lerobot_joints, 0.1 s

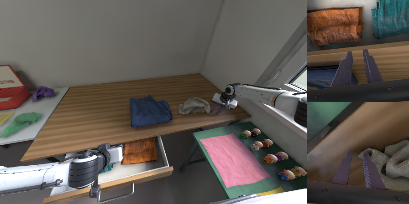R joints 78 56 -105 51 93 -53 -136, 563 -568 803, 22 -13 -97, 71 70 7, 27. L joints 64 43 -100 131 21 -79 -83, 415 115 846, 57 -11 -81, 6 99 -9, 26. Torso joints 393. Base. Head -12 42. Camera 152 -17 1369, 73 -15 -67, -21 -98 0
{"right_j1.pos": 77.6, "right_j2.pos": 55.9, "right_j3.pos": -104.8, "right_j4.pos": 51.4, "right_j5.pos": 92.9, "right_j6.pos": -53.1, "right_j7.pos": -135.7, "right_grip.pos": 21, "left_j1.pos": 63.5, "left_j2.pos": 43.1, "left_j3.pos": -100.3, "left_j4.pos": 131.4, "left_j5.pos": 20.7, "left_j6.pos": -79.3, "left_j7.pos": -83.5, "left_grip.pos": 20, "t1.pos": 392.7, "forward.pos": 0.0, "left.pos": 0.0, "turn_left.pos": 0.0, "pan.pos": -11.9, "tilt.pos": 41.9}

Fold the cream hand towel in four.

{"right_j1.pos": 77.1, "right_j2.pos": 54.8, "right_j3.pos": -104.5, "right_j4.pos": 50.2, "right_j5.pos": 93.0, "right_j6.pos": -53.0, "right_j7.pos": -135.7, "right_grip.pos": 21, "left_j1.pos": 63.5, "left_j2.pos": 43.1, "left_j3.pos": -100.3, "left_j4.pos": 131.4, "left_j5.pos": 20.7, "left_j6.pos": -79.3, "left_j7.pos": -83.5, "left_grip.pos": 20, "t1.pos": 392.7, "forward.pos": 0.0, "left.pos": 0.0, "turn_left.pos": 0.0, "pan.pos": -11.8, "tilt.pos": 41.9}
